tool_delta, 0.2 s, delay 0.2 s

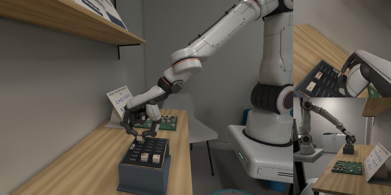R -32 257 470, -6 100 1, -97 -6 24, 4, tips 25 48 155, 25 84 157, 9 64 89, -14 61 80, -31 59 73. Base. Camera 379, -1 24 97, 100 3 0

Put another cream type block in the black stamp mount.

R499500503504502501497t501508497i501492497m500499501r500500500l501500500 B500500500
